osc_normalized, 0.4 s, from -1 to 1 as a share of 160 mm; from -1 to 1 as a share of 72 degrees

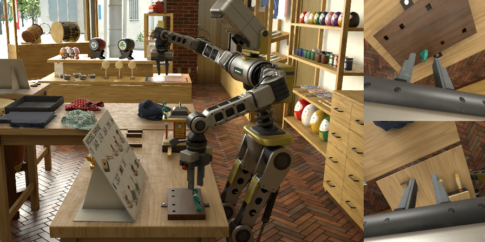R 377 -416 328, -9 -24 -97, -94 34 0, 30. L 431 528 88, 0 0 -100, -82 -58 0, 35. Base. Camera 769 1826 640, -21 -95 -24, -98 21 2

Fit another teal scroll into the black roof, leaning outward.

[0.000, 0.000, 0.000, 0.000, 0.000, 0.000, 0.45, 0.002, -0.004, -0.189, 0.000, 0.000, 0.000, 0.36, 0.000, 0.000, 0.000]
